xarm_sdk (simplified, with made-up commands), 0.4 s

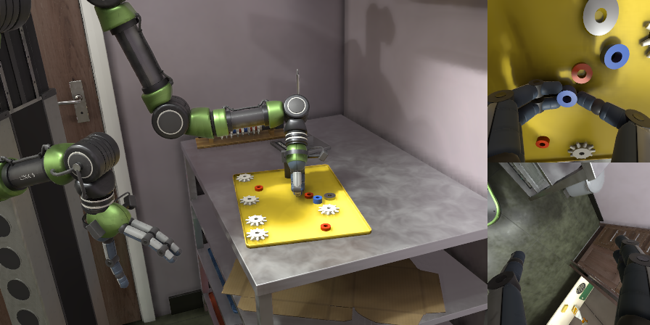R 304 -239 904, 57 -6 -82, 82 -7 57, 126, tips 0 -75 146, 12 74 147, -12 74 147. L 528 275 806, 0 0 -100, 12 -99 0, 17, tips 0 17 128, 12 -17 130, -12 -17 130. Base. Camera 699 -939 1435, -24 89 -39, 97 22 -7
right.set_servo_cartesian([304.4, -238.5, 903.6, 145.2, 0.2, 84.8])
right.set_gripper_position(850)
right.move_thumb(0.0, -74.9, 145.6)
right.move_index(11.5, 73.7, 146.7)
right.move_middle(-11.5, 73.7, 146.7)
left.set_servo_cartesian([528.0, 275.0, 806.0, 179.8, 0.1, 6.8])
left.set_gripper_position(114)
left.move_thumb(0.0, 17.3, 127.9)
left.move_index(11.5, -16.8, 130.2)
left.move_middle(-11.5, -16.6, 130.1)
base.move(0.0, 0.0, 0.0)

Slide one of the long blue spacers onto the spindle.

right.set_servo_cartesian([304.4, -238.6, 903.7, 145.1, 0.2, 84.8])
right.move_index(11.5, 73.6, 146.8)
right.move_middle(-11.5, 73.6, 146.8)
left.set_servo_cartesian([524.9, 298.5, 856.5, 179.8, 0.1, 16.9])
left.set_gripper_position(15)
left.move_thumb(0.0, 13.9, 126.7)
left.move_index(11.5, -13.2, 128.8)
left.move_middle(-11.5, -13.1, 128.7)
base.move(0.2, 0.2, 0.0)
